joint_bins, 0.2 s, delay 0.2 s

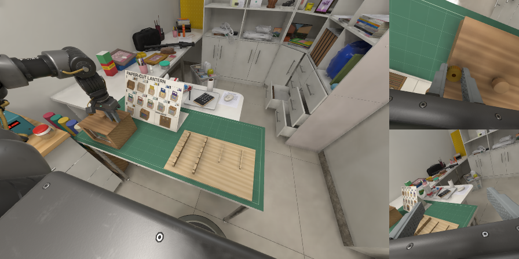R joints -39 57 65 132 -38 16 -88, 414 -438 383, 83 56 -7, 54 -83 -15, 110. L joints 120 68 -131 94 -77 10 116, 449 564 170, 0 0 -100, -6 100 0, 25. Torso joints 705. Base. Head 18 49. Camera 124 24 644, 62 20 -76, 31 -95 0

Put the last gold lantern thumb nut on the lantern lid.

128 128 128 128 128 128 128 255 126 128 128 128 130 127 128 1 128 128 128 128 128 128
